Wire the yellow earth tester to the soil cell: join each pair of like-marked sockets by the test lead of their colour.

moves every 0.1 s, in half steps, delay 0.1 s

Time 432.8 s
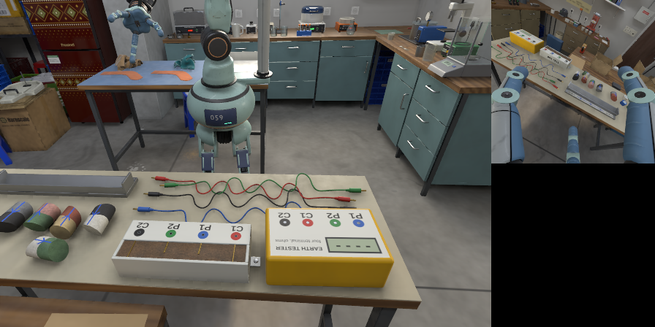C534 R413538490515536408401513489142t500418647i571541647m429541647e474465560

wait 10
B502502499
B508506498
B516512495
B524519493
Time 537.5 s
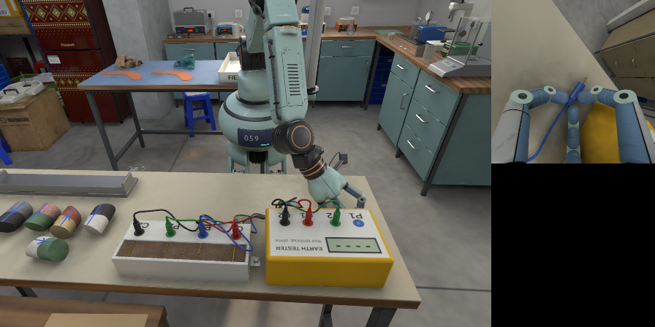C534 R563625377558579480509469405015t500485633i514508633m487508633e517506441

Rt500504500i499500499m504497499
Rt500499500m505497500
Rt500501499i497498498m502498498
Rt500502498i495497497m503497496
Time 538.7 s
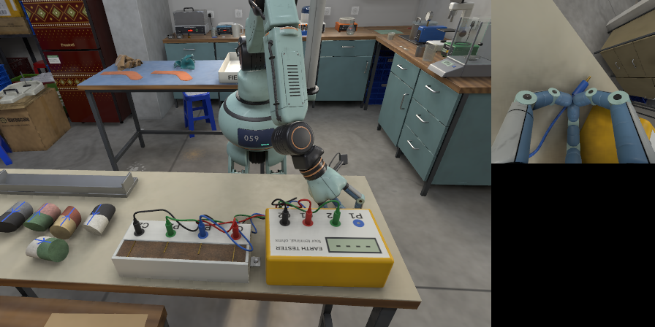C534 R563625377558579480509469405003t500490631i509505632m492505632e517507441

Ri497498498
Ri498499498
Ri498499499
R502500499t500499500i500501499m499501500
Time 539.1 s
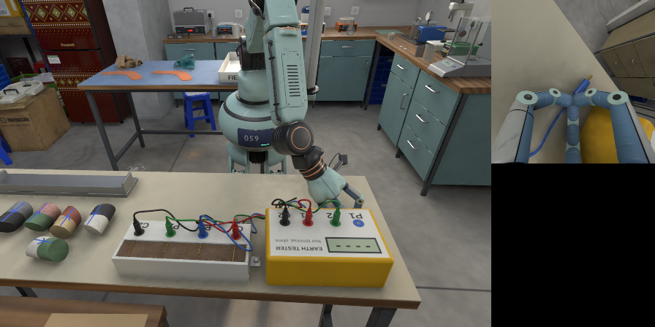C534 R563625377558579480509469405001t500491631i508504631m493504631e517507441

R502498499t500495501i504503501m495503501
Rt500493501i506504501m493504501
Ri506503501m494504501
Rt500496501i504502501m495503502
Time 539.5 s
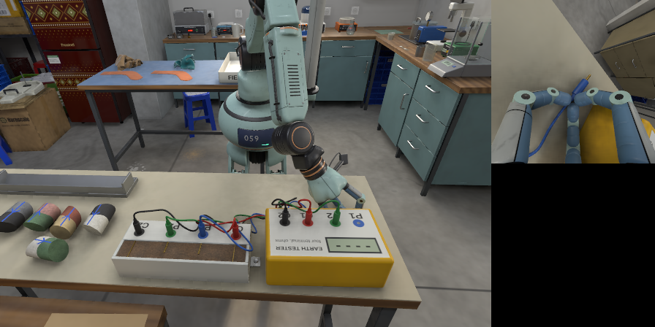C534 R563625377558579480509469405009t500487632i510506632m490506631e517507441

Rt500497501
R500504500m497501501
R500506500t500504501i496498500m503498501
R500508500t500505501
Ri495497500m504497500
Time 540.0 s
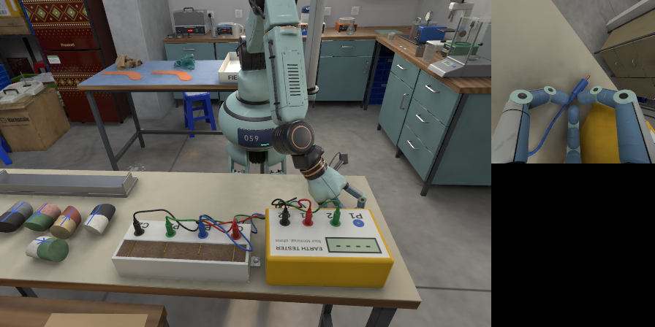C534 R563625377558579480509469405013t500486633i513507633m488508633e517507441

Rt500505500i495497500m504496500
Rt500505500i495497500m504496500
Rt500505500i495497500m504496500
Rt500499500i495497500m504496500
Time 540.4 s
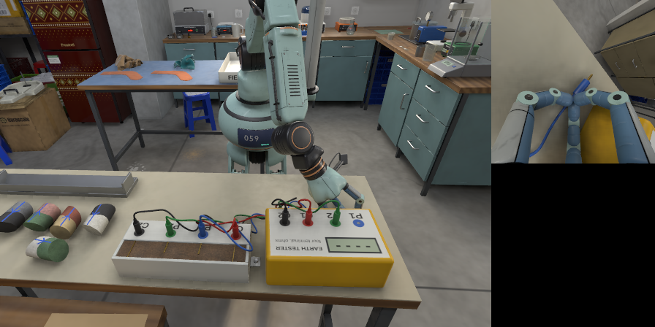C534 R563625377558579480509469405002t500491633i508504633m493506633e517507441

Ri495497499m505496499
Ri494497499m505496499
Rt500504498i496499496m503497496
R501506502t500506498i494498495m505497495
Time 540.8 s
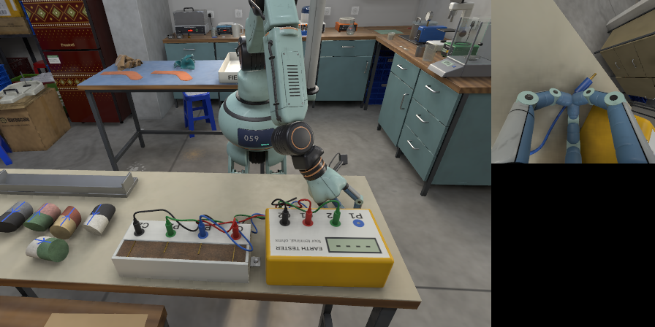C534 R563625377558579480509469405000t500491633i507502635m494504635e517507441

hold
Rt500504498
R502506499
hold
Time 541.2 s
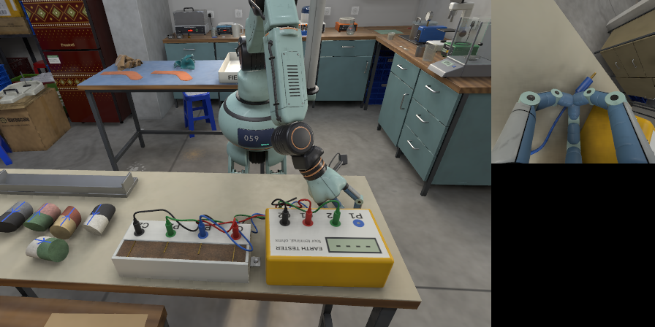C534 R563625377558579480509469405000t500493633i507503634m494505634e517507441

hold
R500502500t500502498i495498496m504497496
R500496500t500498499i500501498m499499498
Rt500493500i505504499m493502499
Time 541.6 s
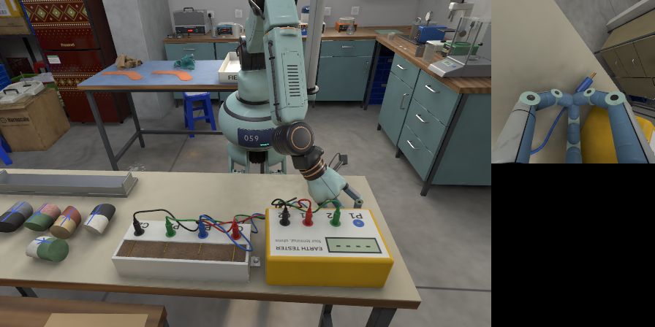C534 R563625377558579480509469405000t500493633i507503634m494505634e517507441

R500496500t500491500i507505499m492504499
R500490500
R500482500t500497500
R500478500
